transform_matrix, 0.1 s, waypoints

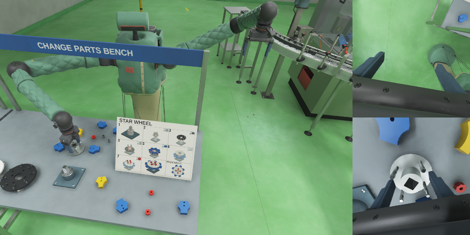R 743 -258 36, 0 0 -100, -99 11 0, 72. L 419 739 514, 0 0 -100, 0 -100 0, 110. Base. Camera 1503 353 970, -75 -2 -66, -5 100 3
right matrix: -0.114 -0.993 0.003 0.743 -0.993 0.114 0.001 -0.258 -0.002 -0.003 -1.000 0.036; gripper: 0.072
left matrix: 1.000 0.000 -0.001 0.419 0.000 -1.000 -0.002 0.739 -0.001 0.002 -1.000 0.514; gripper: 0.110
base: 0.000 0.000 0.000

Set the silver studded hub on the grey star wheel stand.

right matrix: -0.114 -0.993 0.004 0.742 -0.993 0.114 0.006 -0.261 -0.006 -0.004 -1.000 0.037; gripper: 0.032
left matrix: 1.000 0.000 0.000 0.418 0.000 -1.000 -0.001 0.738 0.000 0.001 -1.000 0.514
base: 0.000 0.001 0.000
